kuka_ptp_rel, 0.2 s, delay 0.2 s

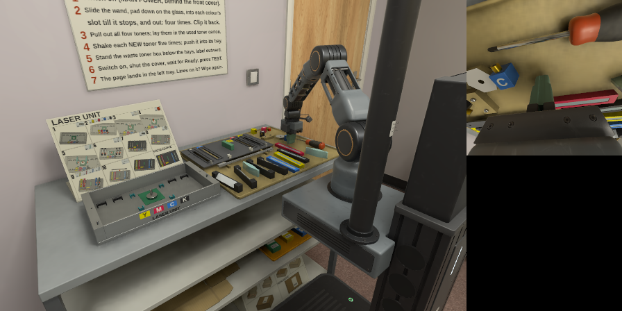R joints 24 43 90 0 47 67, 526 -208 26, 0 0 -100, -100 1 0, 0. Torso joints 496. Base. Camera -320 710 495, 76 -51 -40, -57 -82 -4

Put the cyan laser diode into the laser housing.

PTP_REL {A1 0.25, A2 1.37, A3 -5.70, A4 0.02, A5 4.35, A6 -2.45}
GRIP(36.0)
